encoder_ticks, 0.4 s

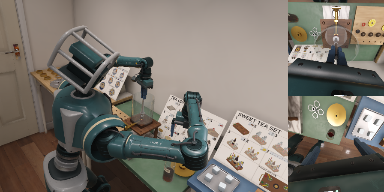R joints 105 52 -90 106 102 -98 12, 439 -233 286, 0 1 -100, 67 -74 0, 110. L joints 109 36 -86 102 -72 101 -112, 422 130 333, 0 0 -100, 0 100 0, 9. Torso joints 357. Base. Camera -192 -808 907, 49 74 -45, 85 -52 7
3241,2644,1020,3249,3207,932,2183,110,3284,2460,1067,3214,1231,3197,777,9,357,0,0,2048

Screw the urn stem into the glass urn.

3239,2644,1019,3248,3206,933,2183,110,3260,2459,1092,3215,1214,3211,459,0,358,0,0,2048
